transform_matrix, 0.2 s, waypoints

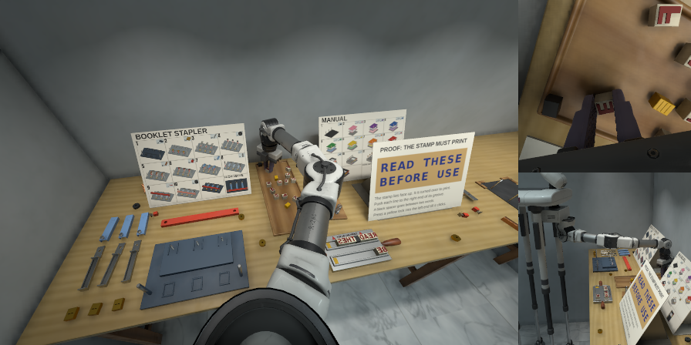R 909 16 827, 0 -1 -100, -58 -81 1, 19. Base. Camera 252 7 1421, 72 6 -69, 8 -100 0
matrix: 0.812 -0.584 -0.001 0.909 -0.584 -0.812 -0.008 0.016 0.004 0.007 -1.000 0.827; gripper: 0.019
base: 0.000 0.000 0.000

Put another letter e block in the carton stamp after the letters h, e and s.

matrix: 0.812 -0.584 0.000 0.909 -0.584 -0.812 -0.008 0.016 0.005 0.007 -1.000 0.835; gripper: 0.000
